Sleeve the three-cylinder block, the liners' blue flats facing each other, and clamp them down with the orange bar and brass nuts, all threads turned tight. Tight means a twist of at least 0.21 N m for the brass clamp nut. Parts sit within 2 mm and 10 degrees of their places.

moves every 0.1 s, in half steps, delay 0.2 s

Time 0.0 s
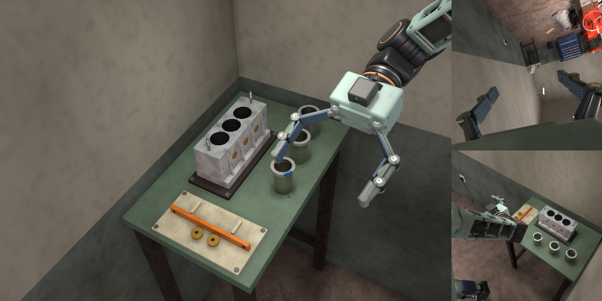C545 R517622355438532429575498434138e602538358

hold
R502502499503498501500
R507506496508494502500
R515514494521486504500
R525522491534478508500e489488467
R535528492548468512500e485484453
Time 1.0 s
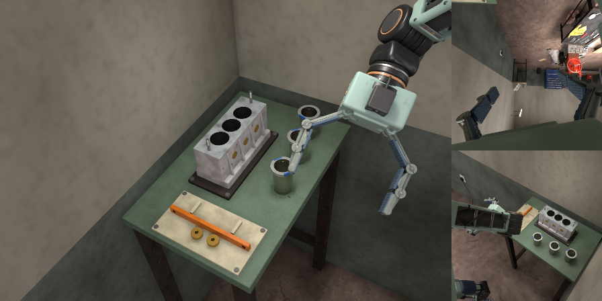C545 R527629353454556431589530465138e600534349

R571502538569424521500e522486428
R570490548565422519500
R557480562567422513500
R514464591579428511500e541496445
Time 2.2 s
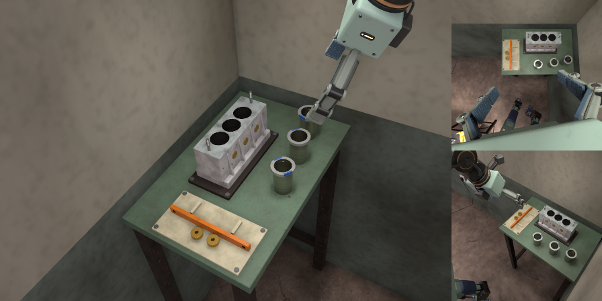C545 R524603390467591525533486593138e615530318

R500500500501500502500
hold
hold
hold
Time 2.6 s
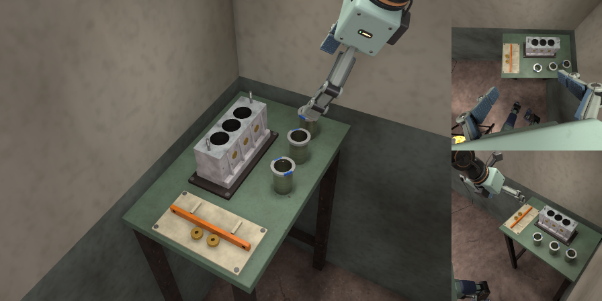C545 R523602390465590527533485593138e616530317

Re505500509
hold
hold
hold
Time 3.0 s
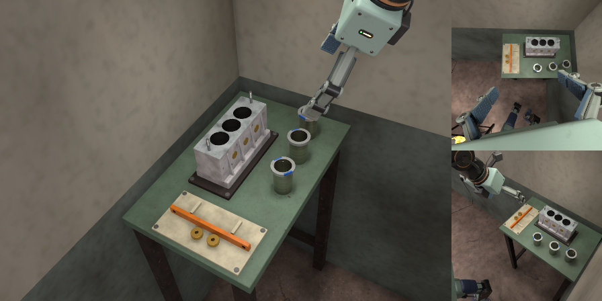C545 R523602390465590527533485593138e617530318

hold
hold
B502504497
B504510493
B506515490
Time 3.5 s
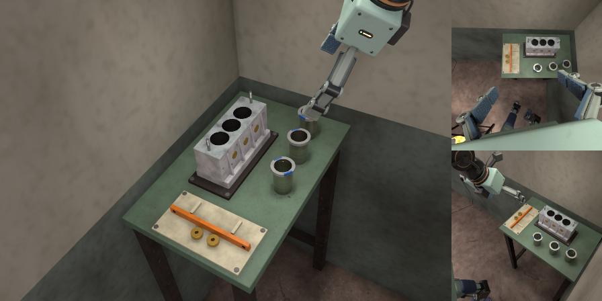C545 R523602390465590527533485593138e617530318

B507520487
B509525483
B511528480
B513531478
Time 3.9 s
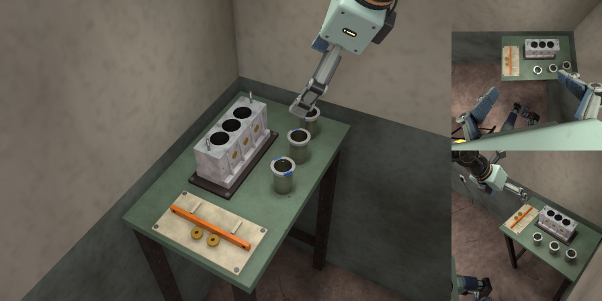C545 R518602392466590528536485592138e611530318

B514533477
B514535476
B514536475
B514536475
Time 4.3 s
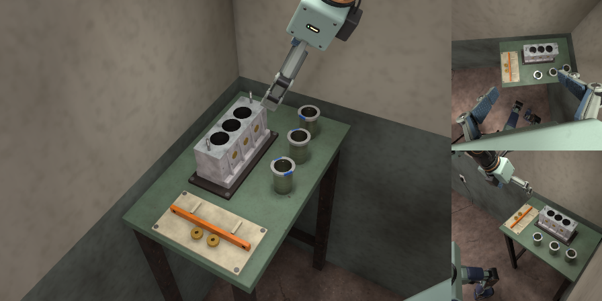C545 R509602397468590530543485589138e597530317

B514535476
B513532477
B512529479
B511526482
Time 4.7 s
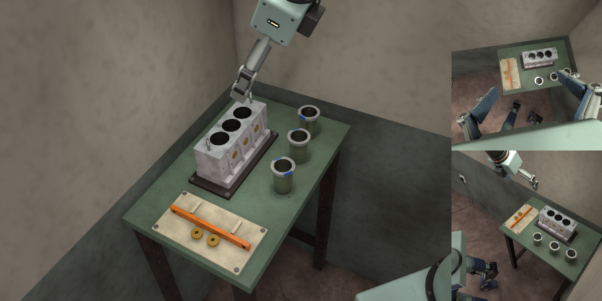C545 R498602404470590532549485586138e580530316

B509522485
B507518488
B505513491
B503507495
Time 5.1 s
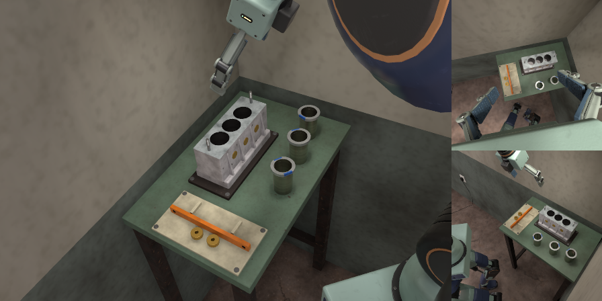C545 R491602409472590534554485583138e568530317

hold
hold
hold
hold
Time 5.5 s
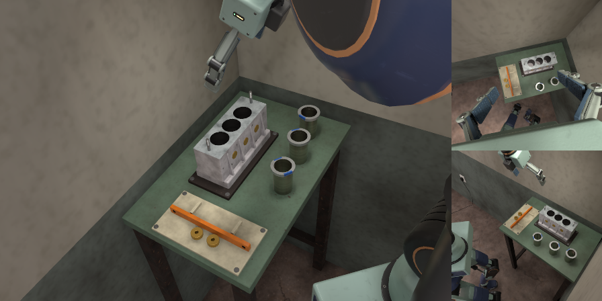C545 R490602410473590534555485582138e564530318

R504508503
R510518506498498501460
R520542512498494501460
R528564517497490504460
